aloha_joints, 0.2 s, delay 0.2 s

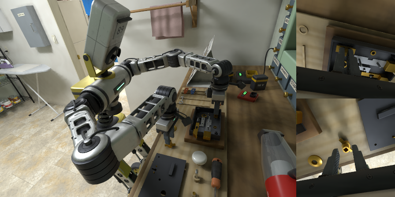R joints 101 43 -93 118 -81 90 -93, 373 -139 62, 0 0 -100, -22 -97 0, 30. L joints 100 9 -95 56 -80 92 -139, 556 54 77, 0 0 -100, -9 -100 0, 7. Torso joints 379. Base. Camera 491 -573 539, -33 79 -52, 94 31 -14
[1.739, 0.157, -1.666, 0.970, -1.394, 1.606, -2.419, 0.06, 1.764, 0.753, -1.625, 2.055, -1.408, 1.573, -1.619, 0.27, 0.379, 0.000, 0.000, 0.000]

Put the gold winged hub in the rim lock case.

[1.735, 0.157, -1.668, 0.971, -1.397, 1.602, -2.419, 0.00, 1.741, 0.754, -1.638, 2.061, -1.436, 1.555, -1.616, 0.27, 0.380, 0.000, 0.000, 0.000]
